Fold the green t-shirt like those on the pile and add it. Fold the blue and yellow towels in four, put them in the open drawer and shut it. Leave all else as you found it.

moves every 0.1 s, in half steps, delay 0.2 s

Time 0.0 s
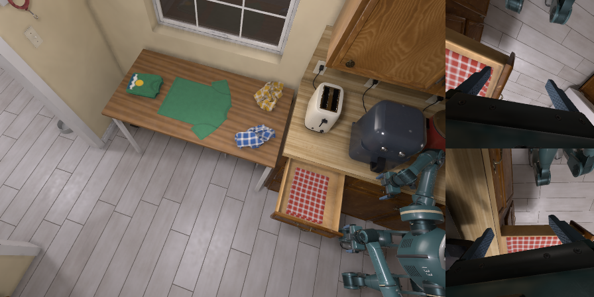C564 R731827346501600500490500400110e793792382 L679846280500600500490500401110e691788205

hold
L496478499503504505500
L489442495507510514500
L486418492507514520500
L484412491506514522500
L483412493508514523500
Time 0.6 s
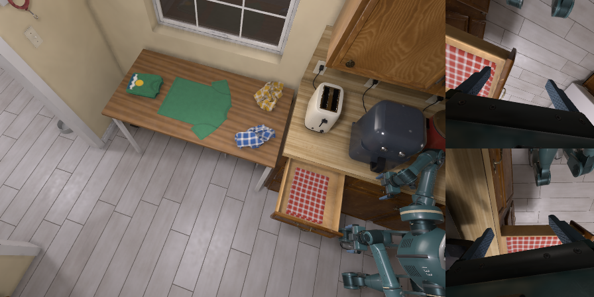C564 R731827346501600500490500400110e793792382 L677836279491600504483502401110e693784202

L484412491508514523500
L484414491508514523500e525464478
L483414493509514521500e527464478
L485412494509516521500
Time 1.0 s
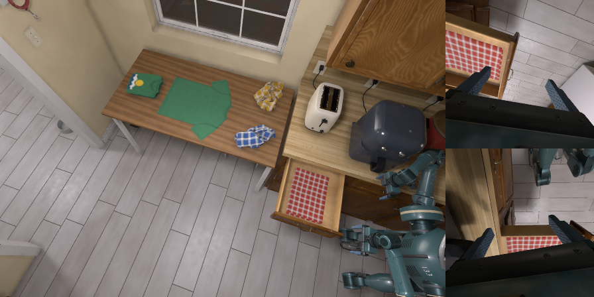C564 R731827346501600500490500400110e793792382 L673815277474596513471505404110e698776197

L485412494508514523500
L485412494508514523500
L485412494508514523500
L483412493509514521500
